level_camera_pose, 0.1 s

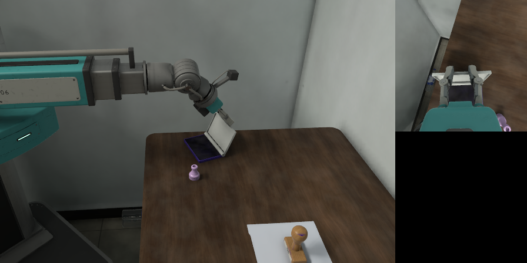R 92 519 853, 58 77 25, 40 0 -92, 28. Camera 610, 1 55 83, 100 -2 0
R523630463558577525540500408028

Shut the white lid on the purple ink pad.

R518627461563573527540500408027
